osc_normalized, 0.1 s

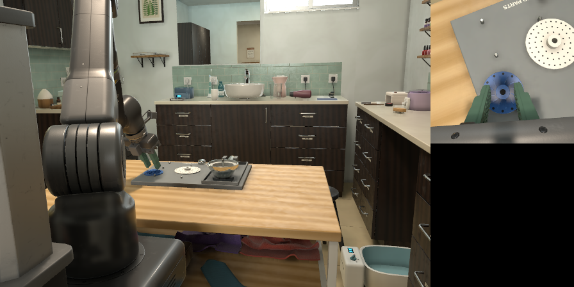R 646 152 47, 47 -14 -87, -28 -96 0, 32. Base. Camera -459 -353 360, 95 24 -20, 24 -97 -2

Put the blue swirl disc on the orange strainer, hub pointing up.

[0.004, 0.001, -0.018, 0.000, 0.000, 0.000, 0.42, 0.000, 0.000, 0.000]
